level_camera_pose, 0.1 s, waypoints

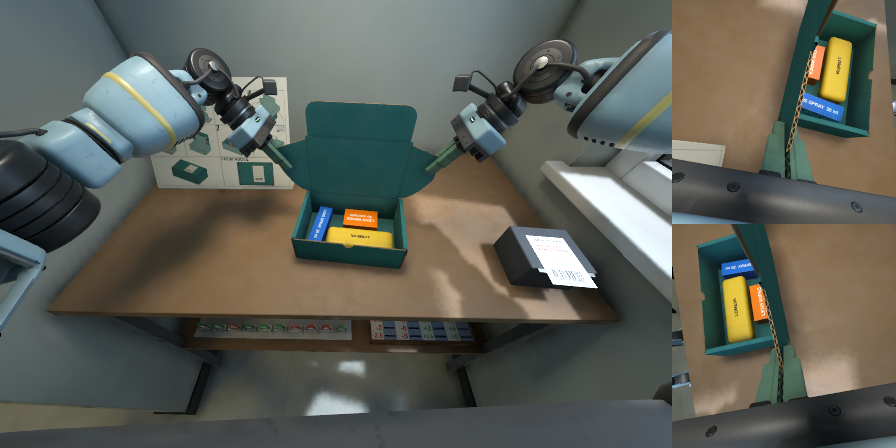R 208 282 411, -54 84 5, 13 2 99, 2. L -116 301 451, 58 81 -7, -9 -2 -100, 2. Base. Head -2 49. Camera 456, 0 75 66, 100 0 0
R552570353446584505513502599002 L471575363558581493491498400002 B500500500 E500500

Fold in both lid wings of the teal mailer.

R551570349450584522537498593000 L471575359557581511516502401000 B501500500 E505499
